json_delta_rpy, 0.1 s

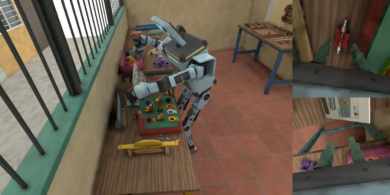R 304 -481 298, -1 1 -100, 94 -33 -1, 34. L 580 83 61, 0 0 -100, -91 42 0, 45. Base. Camera 846 1261 1065, -25 -77 -58, -93 37 -8

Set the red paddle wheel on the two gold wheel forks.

{"left": {"position": {"x": -0.1, "y": -0.2, "z": -10.3}}}
